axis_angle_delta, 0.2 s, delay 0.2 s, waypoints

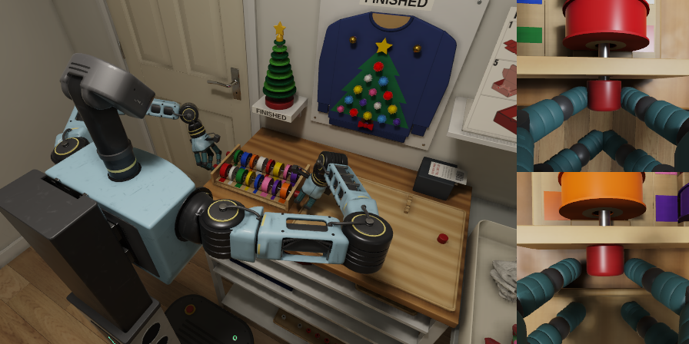R 467 -252 36, 11 37 -92, 99 3 14, 29, tips 19 -23 131, 19 23 131, -19 22 131, -19 -21 130. L 453 127 37, -9 -37 -93, -99 -4 11, 17, tips 19 17 130, 19 -16 131, -19 -5 130, -19 5 130. Base. Camera -219 -510 802, 63 40 -66, 51 -86 -4

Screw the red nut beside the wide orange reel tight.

right position: 0.0 0.1 0.1; rotation: 0.05 -1.00 0.00 21.5; gripper: 2.9; thumb: 0.0 0.0 0.0; index: 0.0 0.0 -0.1; middle: 0.0 0.0 0.0; ring: 0.0 0.0 0.0
left position: -0.1 -0.3 0.1; rotation: -0.04 1.00 0.00 22.6; gripper: 0.2; thumb: 0.1 -2.6 -1.3; index: -0.1 3.9 -2.7; middle: 0.0 3.4 -2.8; ring: 0.0 -3.4 -2.8
base: 0.0 0.0 0.0
